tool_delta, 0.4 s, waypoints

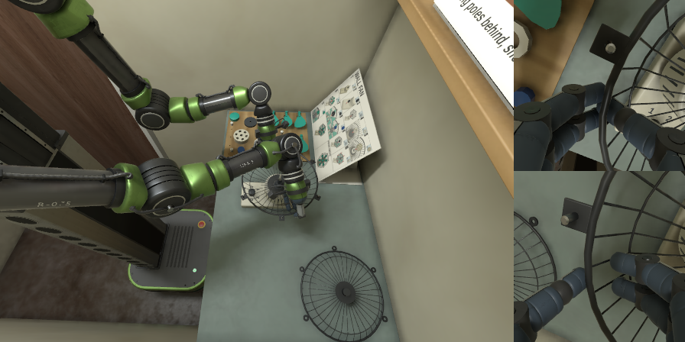R 127 725 275, 9 97 -23, -33 25 91, 16, tips 0 -16 145, 12 17 146, -12 17 146. L 37 728 525, 1 100 1, 35 1 -94, 0, tips 0 7 145, 12 -2 146, -12 -1 146. Base. Camera 877, 0 86 51, 100 0 0

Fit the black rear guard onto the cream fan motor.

R500499496501500500485t500506498i500496499m500496499 L500500495500500501500t500498499i500501500m500501500 B500500500
